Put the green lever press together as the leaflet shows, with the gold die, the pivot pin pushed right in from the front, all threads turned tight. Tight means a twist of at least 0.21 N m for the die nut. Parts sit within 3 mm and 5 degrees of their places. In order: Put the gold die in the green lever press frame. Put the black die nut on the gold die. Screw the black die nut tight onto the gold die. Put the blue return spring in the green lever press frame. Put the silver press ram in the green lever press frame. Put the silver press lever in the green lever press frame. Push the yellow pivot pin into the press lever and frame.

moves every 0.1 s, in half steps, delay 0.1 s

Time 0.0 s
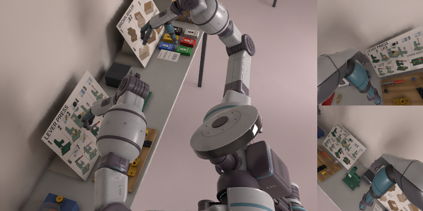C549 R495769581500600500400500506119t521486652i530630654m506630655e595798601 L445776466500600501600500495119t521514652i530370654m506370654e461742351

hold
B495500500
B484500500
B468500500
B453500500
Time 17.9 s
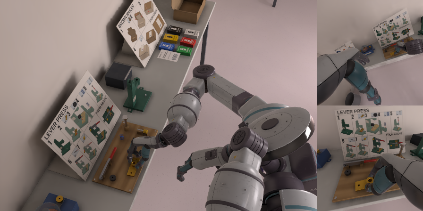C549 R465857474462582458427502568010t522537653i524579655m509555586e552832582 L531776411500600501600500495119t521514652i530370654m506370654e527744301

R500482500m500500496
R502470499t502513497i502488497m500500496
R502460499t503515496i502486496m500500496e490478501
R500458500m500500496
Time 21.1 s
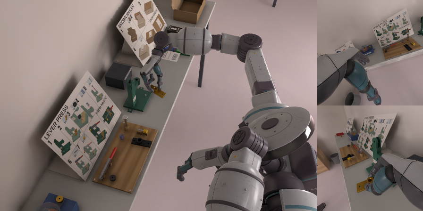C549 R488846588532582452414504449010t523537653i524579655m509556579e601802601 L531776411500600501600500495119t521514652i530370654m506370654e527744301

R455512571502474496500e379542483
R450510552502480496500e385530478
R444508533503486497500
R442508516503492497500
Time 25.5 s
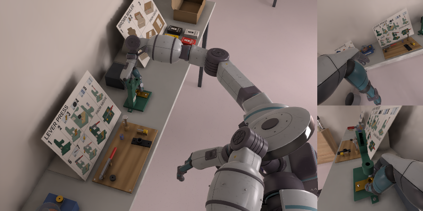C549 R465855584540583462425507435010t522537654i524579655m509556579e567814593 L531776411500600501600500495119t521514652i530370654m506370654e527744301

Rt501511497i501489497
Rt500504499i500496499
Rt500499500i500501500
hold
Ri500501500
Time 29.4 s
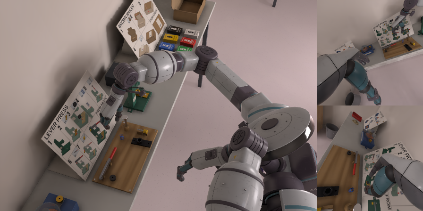C549 R441830503492599512433503426021t521529653i522587655m509555593e546804583 L531776411500600501600500495119t521514652i530370654m506370654e527744301

R505546371512496516500e447518464
R503546373510496518500e441518456
R506546373511496519500e437522449
R506548378513496518500e434520446
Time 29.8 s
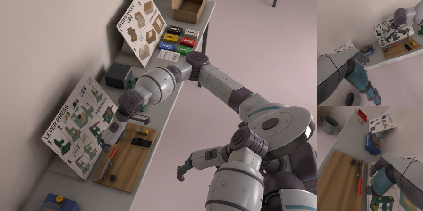C549 R442840474478595520434501425021t521529653i522587655m509555593e534808574 L531776411500600501600500495119t521514652i530370654m506370654e527744301

R505542393512496516500
R503540415510496515500
R502534448
R502536477
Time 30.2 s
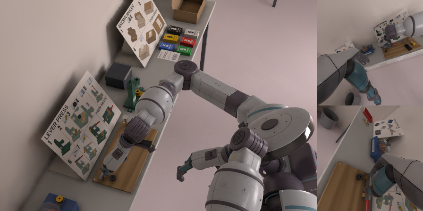C549 R442847458469591526436501423021t521529653i522587655m509555593e524812564 L531776411500600501600500495119t521514652i530370654m506370654e527744301

R502522496
hold
R500500500
hold
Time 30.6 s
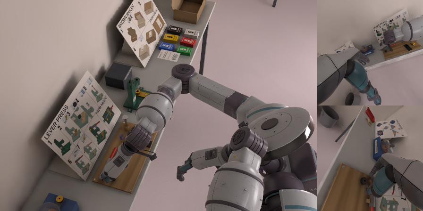C549 R442851456469591526436500423021t521529653i522587655m509555593e524814564 L531776411500600501600500495119t521514652i530370654m506370654e527744301

R500500500501500502500
hold
hold
hold
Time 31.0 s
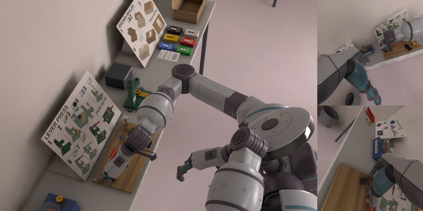C549 R442851456468591527436500423021t521529653i522587655m509555593e524814564 L531776411500600501600500495119t521514652i530370654m506370654e527744301

R502512499
R503524497497500500500
R503532497
R501528502
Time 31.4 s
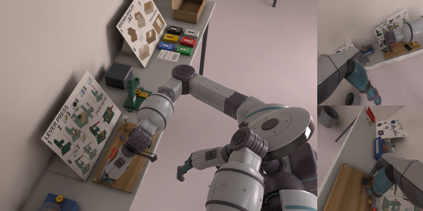C549 R442855456468591526436500423021t521529653i522587655m509555593e524816564 L531776411500600501600500495119t521514652i530370654m506370654e527744301

R500518500
hold
hold
hold
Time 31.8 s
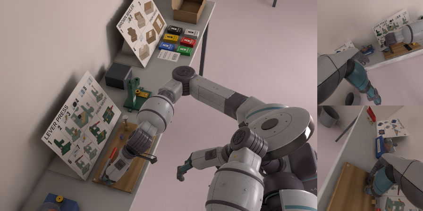C549 R442857456468591526436500423021t521529653i522587655m509555593e525818564 L531776411500600501600500495119t521514652i530370654m506370654e527744301

Rt500502500i500498500
Rt500505500i501495500
Ri501494500
Rt500504500i501494500
Rt500504500i500494500
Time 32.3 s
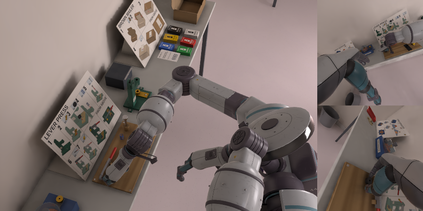C549 R442857456468591526436499423014t521534653i523582655m509555593e525818564 L531776411500600501600500495119t521514652i530370654m506370654e527744301

Rt500504500i500497500
Rt500502499i500496499
Rt500505498i501493498m500500497
R501498502t501508498i502490497m500499496
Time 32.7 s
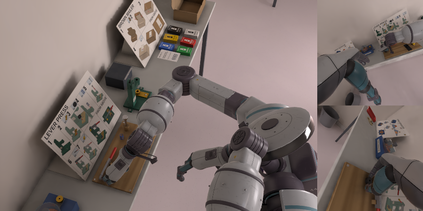C549 R442857456468591526436499423013t521535653i523580655m509555592e525818564 L531776411500600501600500495119t521514652i530370654m506370654e527744301

R500478500t501509498m500500496e498482501
R500458500t501510498m500500496
R500462500m500500496
Rm500500496
